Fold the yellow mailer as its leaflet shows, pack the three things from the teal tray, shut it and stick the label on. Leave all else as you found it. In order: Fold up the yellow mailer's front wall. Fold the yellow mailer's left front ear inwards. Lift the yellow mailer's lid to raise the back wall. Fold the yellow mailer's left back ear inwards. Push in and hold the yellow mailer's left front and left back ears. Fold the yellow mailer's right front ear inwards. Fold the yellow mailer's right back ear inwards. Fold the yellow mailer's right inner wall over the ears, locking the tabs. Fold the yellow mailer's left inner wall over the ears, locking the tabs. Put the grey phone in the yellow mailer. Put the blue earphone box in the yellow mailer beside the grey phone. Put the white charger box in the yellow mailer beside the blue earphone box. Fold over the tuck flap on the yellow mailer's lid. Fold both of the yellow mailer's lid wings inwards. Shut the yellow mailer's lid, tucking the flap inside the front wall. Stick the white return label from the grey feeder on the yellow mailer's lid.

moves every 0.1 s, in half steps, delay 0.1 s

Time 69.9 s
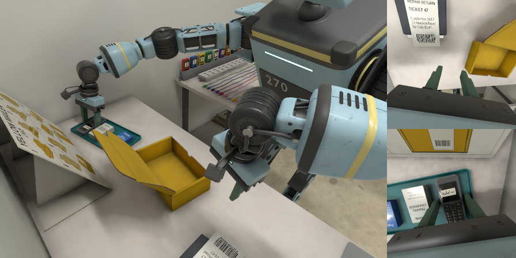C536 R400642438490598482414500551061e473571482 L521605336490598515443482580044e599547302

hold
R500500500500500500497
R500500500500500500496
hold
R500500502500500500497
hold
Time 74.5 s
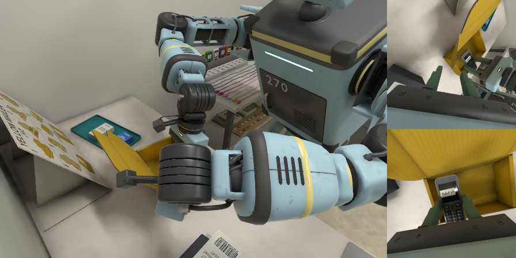C536 R495622366483598489442499581050e482551445 L492604333486583555524449583044e575561313

hold
R500500502
hold
hold
L502500500
hold
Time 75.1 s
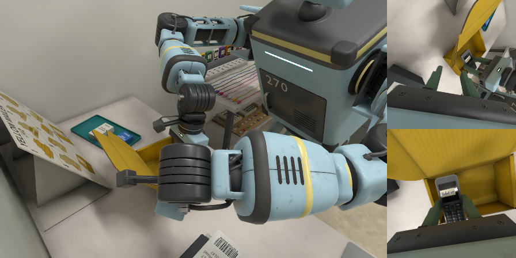C536 R495622366483598488442500581050e482551446 L492604333486583555524449583044e575561313

hold
hold
R498530496
R495562495500498500500
R496578497
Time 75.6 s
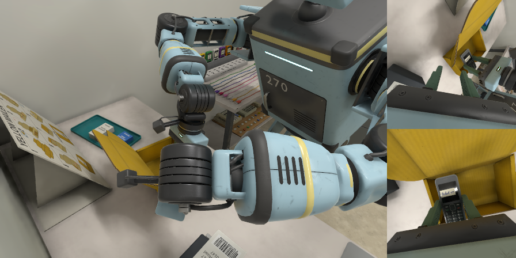C536 R494627366483598488441500581050e482555444 L492604333486583555524449583044e576561313

R498574498500498500500
R500558502e503528494 L500498500
R500538502
R500518500
R502506500500500500506
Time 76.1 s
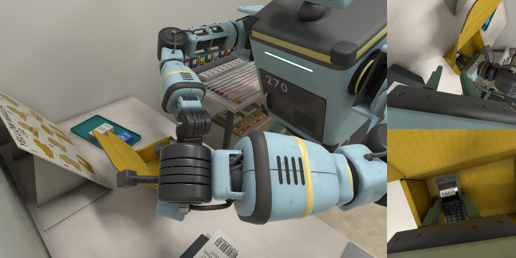C536 R494642366484598488440500580050e483563443 L492604333486583555524449583044e576561313

R500500500
hold
hold
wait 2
R500454500
R500406500
